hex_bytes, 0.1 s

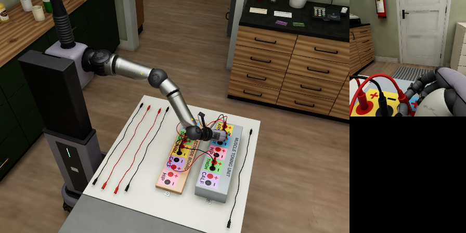R 245 1085 1013, 36 62 70, 91 -7 -41, 2, tips 15 28 91, 15 47 93, 6 38 52, -9 37 47. Base. Camera 1185, 0 69 72, 100 -1 0

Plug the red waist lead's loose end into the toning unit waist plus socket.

7FD8007EB7F78B0804FFF8078147F28047ED7EC800800800800800800800800800
